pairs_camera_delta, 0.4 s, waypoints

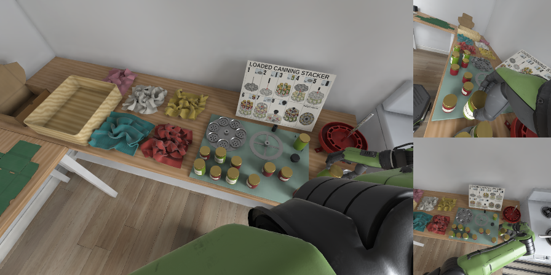R 486 123 707, -19 61 77, -72 -62 32, 43, tips 15 17 124, 24 75 126, 6 75 125, -10 43 56. Base. Head -25 57. Camera 853, 0 -54 -84

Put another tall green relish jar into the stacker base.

position x=+95 y=+57 z=-53 rotation rx=-0.2 ry=+6.7 rz=+1.9 grip=-14 thumb thumb_x=+2 thumb_y=+18 thumb_z=-4 index index_x=-1 index_y=-8 index_z=-2 middle middle_x=+0 middle_y=-8 middle_z=-3 ring ring_x=+0 ring_y=+1 ring_z=+0 | base forward=+0 left=+0 turn_left=+0.0
